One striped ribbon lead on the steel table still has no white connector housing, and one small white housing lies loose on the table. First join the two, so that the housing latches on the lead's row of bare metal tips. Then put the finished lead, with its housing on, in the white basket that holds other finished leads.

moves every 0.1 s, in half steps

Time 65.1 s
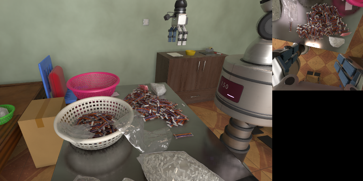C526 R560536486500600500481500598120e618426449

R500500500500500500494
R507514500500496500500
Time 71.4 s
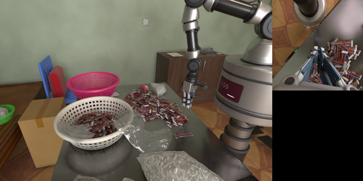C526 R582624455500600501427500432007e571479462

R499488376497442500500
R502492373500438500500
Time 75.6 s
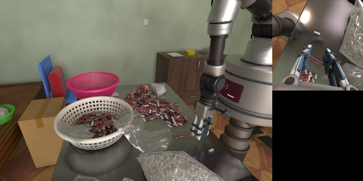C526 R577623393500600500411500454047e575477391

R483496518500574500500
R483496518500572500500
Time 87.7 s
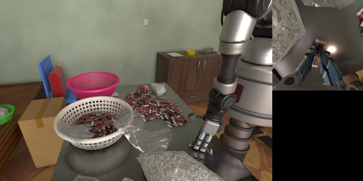C526 R577635384489599505540500592021e580489377

R503498498502500506500
R505494496505500514500
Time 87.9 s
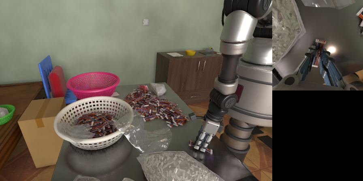C526 R577634384486599506540500592021e580489377

R511490494508500521500
R514490495512500526500
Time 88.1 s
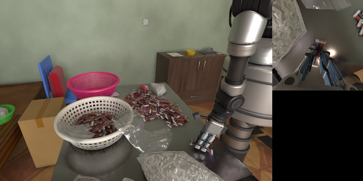C526 R578633383479597508540501592021e584489372

R515488496513500528500
R514488495513500528500
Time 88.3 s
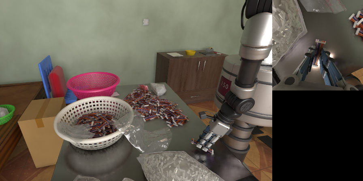C526 R580632383470594513540500592021e589490366

R515490494513500528500
R518490494513500528500
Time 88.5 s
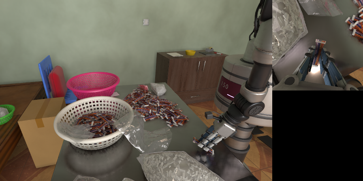C526 R581631382461591517540500592021e596491361

R518490494513500530500
R517490492513500530500
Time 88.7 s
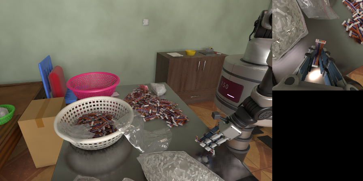C526 R583629381452585521540500592021e604494355

R517492492512500529500
R518494491513500528500
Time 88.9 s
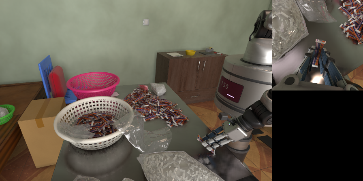C526 R585629381444579524540500592021e612497350

R518494491513500528500
R520494490512500529500
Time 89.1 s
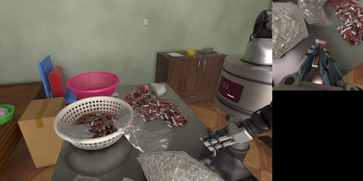C526 R587628380437572528540500592021e620500346

R518496491512500529500
R518496491512500529500
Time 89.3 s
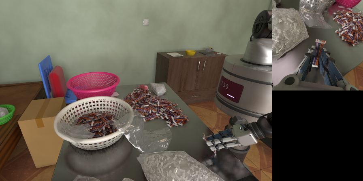C526 R588627379430564531540500592021e628504344

R520498490513500528500
R520498490513500528500
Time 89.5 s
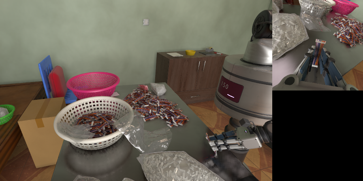C526 R590627378424555533540500592021e636509342

R518498491511500527500
R515500494509498526500
